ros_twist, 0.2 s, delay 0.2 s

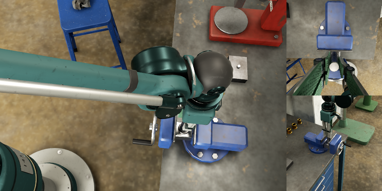R 657 -331 186, 1 0 -100, -71 -71 0, 26. Camera 402 -444 957, 24 31 -92, 78 -62 -1

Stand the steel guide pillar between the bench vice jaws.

twist: {linear: {x: 0.000, y: 0.000, z: 0.000}, angular: {x: 0.00, y: 0.00, z: 0.00}}
gripper: {position: 0.051}
